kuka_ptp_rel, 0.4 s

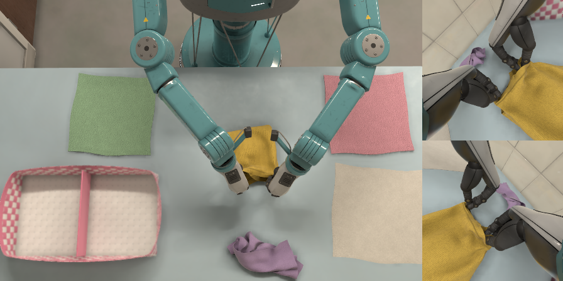R joints 85 4 -78 45 69 -58 22, 656 -10 825, -22 7 -97, 91 37 -18, 1, tips 16 38 124, 23 52 126, 4 55 124. L joints 86 15 -82 51 76 -57 17, 663 89 823, -23 -6 -97, -91 36 19, 0, tips 13 -48 122, 23 -48 124, 3 -53 124. Torso joints 241. Base. Camera 843 -85 2042, -23 0 -97, 0 100 0

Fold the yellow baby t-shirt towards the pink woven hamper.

R: PTP_REL {A1 -0.58, A2 1.15, A3 0.09, A4 2.02, A5 -1.48, A6 2.69, A7 1.13}
R: GRIP(25.8)
R: SET_thumb({thumb_x -0.4, thumb_y -8.8, thumb_z 1.4})
R: SET_index({index_x -0.3, index_y 8.6, index_z -0.4})
R: SET_middle({middle_x -0.2, middle_y 7.1, middle_z 0.6})
L: PTP_REL {A1 0.28, A2 1.97, A3 -2.18, A4 3.17, A5 -0.02, A6 4.78, A7 1.70}
L: GRIP(24.5)
L: SET_thumb({thumb_x -0.5, thumb_y 10.8, thumb_z 1.3})
L: SET_index({index_x 0.0, index_y -7.9, index_z 0.2})
L: SET_middle({middle_x 0.5, middle_y -7.5, middle_z 0.1})
